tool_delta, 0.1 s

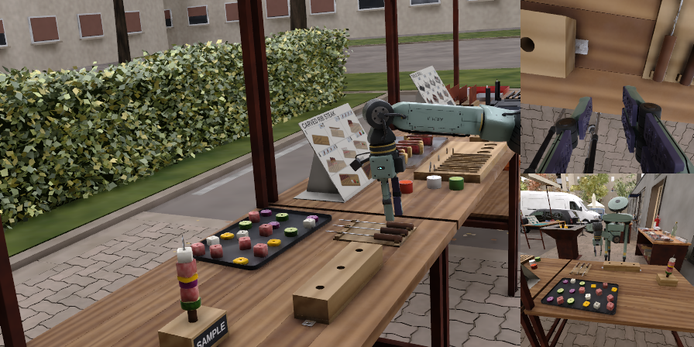R 283 495 1475, 8 100 -5, 39 1 92, 34. Base. Camera 1437, -2 24 97, 100 9 0

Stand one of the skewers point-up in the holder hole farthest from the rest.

R531544517500500513500
